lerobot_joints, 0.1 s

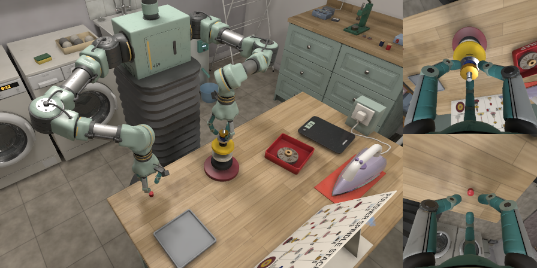R joints 86 57 -106 113 -125 87 -49, 435 -302 75, 0 0 -100, -16 -99 0, 37, tips 0 -27 147, 23 13 147, -23 13 147. L joints 89 13 -84 92 -131 119 146, 493 5 206, 0 0 -100, -30 95 1, 38, tips 0 26 147, 24 -14 146, -24 -13 147. Torso joints 475. Base. Camera 1085 -547 941, -59 44 -68, 60 80 0
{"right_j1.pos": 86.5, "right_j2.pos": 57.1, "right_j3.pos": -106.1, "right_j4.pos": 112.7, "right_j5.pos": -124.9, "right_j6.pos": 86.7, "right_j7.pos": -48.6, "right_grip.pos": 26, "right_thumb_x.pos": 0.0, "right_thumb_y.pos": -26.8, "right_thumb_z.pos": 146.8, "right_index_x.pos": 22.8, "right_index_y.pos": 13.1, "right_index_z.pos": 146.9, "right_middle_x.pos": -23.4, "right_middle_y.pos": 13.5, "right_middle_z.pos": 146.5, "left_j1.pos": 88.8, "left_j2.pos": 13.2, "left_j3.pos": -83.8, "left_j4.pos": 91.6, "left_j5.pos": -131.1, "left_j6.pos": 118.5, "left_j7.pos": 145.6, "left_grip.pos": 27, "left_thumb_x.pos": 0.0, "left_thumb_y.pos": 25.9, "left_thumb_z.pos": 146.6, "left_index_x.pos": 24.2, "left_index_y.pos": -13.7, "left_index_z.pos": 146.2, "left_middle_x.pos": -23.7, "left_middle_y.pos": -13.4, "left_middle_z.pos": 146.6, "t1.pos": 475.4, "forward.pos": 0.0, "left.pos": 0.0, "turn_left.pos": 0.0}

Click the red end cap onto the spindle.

{"right_j1.pos": 86.5, "right_j2.pos": 57.1, "right_j3.pos": -106.1, "right_j4.pos": 112.7, "right_j5.pos": -124.9, "right_j6.pos": 86.7, "right_j7.pos": -48.6, "right_grip.pos": 26, "right_thumb_x.pos": 0.0, "right_thumb_y.pos": -26.9, "right_thumb_z.pos": 146.9, "right_index_x.pos": 22.9, "right_index_y.pos": 13.4, "right_index_z.pos": 146.9, "right_middle_x.pos": -23.0, "right_middle_y.pos": 13.8, "right_middle_z.pos": 146.6, "left_j1.pos": 88.9, "left_j2.pos": 13.0, "left_j3.pos": -83.8, "left_j4.pos": 91.4, "left_j5.pos": -131.0, "left_j6.pos": 118.5, "left_j7.pos": 145.1, "left_grip.pos": 20, "left_thumb_x.pos": 0.0, "left_thumb_y.pos": 22.9, "left_thumb_z.pos": 145.5, "left_index_x.pos": 20.2, "left_index_y.pos": -11.7, "left_index_z.pos": 145.2, "left_middle_x.pos": -19.7, "left_middle_y.pos": -11.4, "left_middle_z.pos": 145.6, "t1.pos": 475.4, "forward.pos": 0.1, "left.pos": -0.2, "turn_left.pos": 0.0}
